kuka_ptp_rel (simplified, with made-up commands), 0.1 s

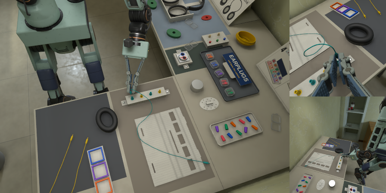R joints -67 41 5 123 -79 57 161, 366 295 875, 74 -27 -62, -34 -94 0, 6. Torso joints 351. Base. Camera 762 240 1561, -45 13 -88, 22 98 3

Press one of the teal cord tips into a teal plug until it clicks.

GRIP(3.6)
